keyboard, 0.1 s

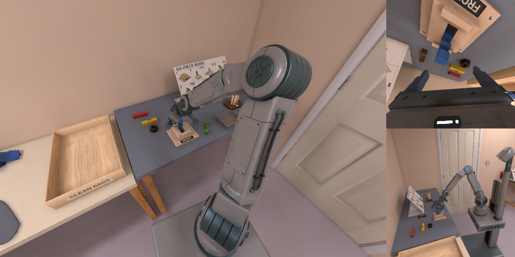R -112 517 592, -45 77 45, -48 21 -85, 110. Base. Camera 635, 0 71 70, 100 0 0

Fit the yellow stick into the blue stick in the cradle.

> a10 f3 w4 i2 q7 l3
